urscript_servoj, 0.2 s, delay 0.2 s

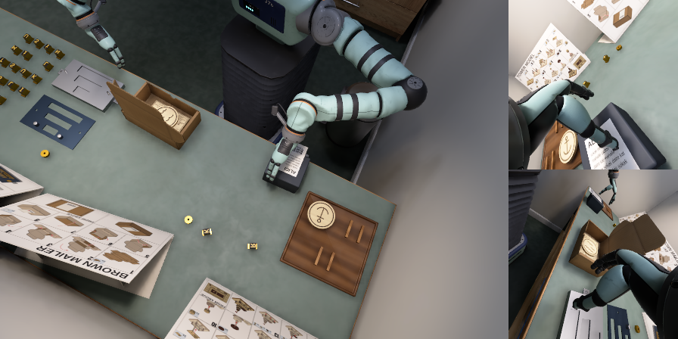R joints 57 77 -33 94 140 -89 -25, 517 -296 129, 0 0 -100, 22 98 0, 62, tips 12 2 105, 17 77 106, 3 76 105. L joints 51 94 -39 128 79 -80 94, 490 337 114, 3 1 -100, -98 -21 -3, 81, tips 13 11 103, 17 -86 105, 4 -90 105. Torso joints 175. Base. Camera 860 437 1022, -32 -15 -93, -59 80 8
servoj([0.9913, 1.3445, -0.5746, 1.6429, 2.4421, -1.5597, -0.4376]) # right
rq_move(60) # right
set_thumb([0.012, 0.002, 0.105]) # right
set_index([0.017, 0.077, 0.106]) # right
set_middle([0.003, 0.076, 0.105]) # right
servoj([0.8872, 1.6458, -0.6869, 2.2419, 1.3844, -1.3999, 1.6481]) # left
rq_move(0) # left
set_thumb([0.013, 0.011, 0.103]) # left
set_index([0.017, -0.086, 0.105]) # left
set_middle([0.004, -0.090, 0.105]) # left
set_torso([0.175])
set_base([0.000, 0.000, 0.0000])

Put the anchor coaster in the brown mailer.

servoj([0.9929, 1.3434, -0.5759, 1.6417, 2.4412, -1.5609, -0.4366]) # right
set_index([0.018, 0.077, 0.106]) # right
servoj([0.7203, 1.8686, -0.6797, 2.0435, 1.4135, -0.9937, 1.3290]) # left
set_index([0.017, -0.089, 0.104]) # left
set_middle([0.004, -0.089, 0.105]) # left
set_base([0.000, 0.000, -0.0004])
